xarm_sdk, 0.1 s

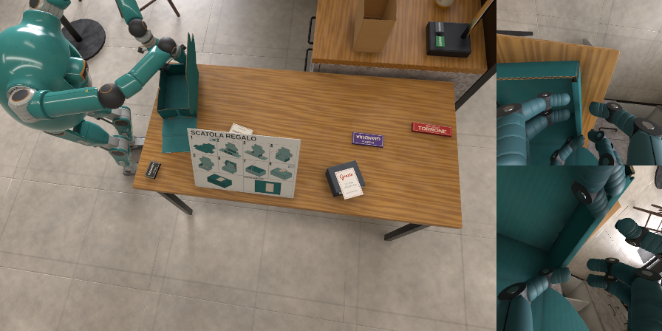R 593 91 90, 7 42 -91, -60 75 30, 20, tips 0 -20 129, 12 18 131, -12 17 130. L 514 78 88, 25 -4 -97, 13 99 -1, 24, tips 0 22 130, 12 -20 130, -12 -20 131. Base. Camera 943 -912 1364, -6 34 -94, 100 -5 -8
right.set_servo_cartesian([593.0, 91.0, 90.2, 161.7, 17.3, -147.0])
right.set_gripper_position(136)
right.move_thumb(0.0, -19.5, 128.7)
right.move_index(11.5, 17.9, 130.7)
right.move_middle(-11.5, 17.4, 130.1)
left.set_servo_cartesian([514.0, 78.1, 87.6, -179.4, 14.5, 172.5])
left.set_gripper_position(163)
left.move_thumb(0.0, 21.5, 129.9)
left.move_index(11.5, -20.0, 130.5)
left.move_middle(-11.5, -19.6, 130.9)
base.move(0.0, 0.0, 0.0)

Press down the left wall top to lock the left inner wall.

right.set_servo_cartesian([594.0, 88.5, 69.4, 160.5, 16.2, -147.1])
right.set_gripper_position(276)
right.move_thumb(0.0, -39.5, 137.7)
right.move_index(11.5, 18.1, 130.5)
right.move_middle(-11.5, 17.7, 130.2)
left.set_servo_cartesian([517.9, 88.8, 89.6, -179.3, 14.2, 172.6])
left.set_gripper_position(160)
left.move_thumb(0.0, 21.0, 129.9)
left.move_index(11.5, -20.1, 130.4)
left.move_middle(-11.5, -19.7, 130.9)
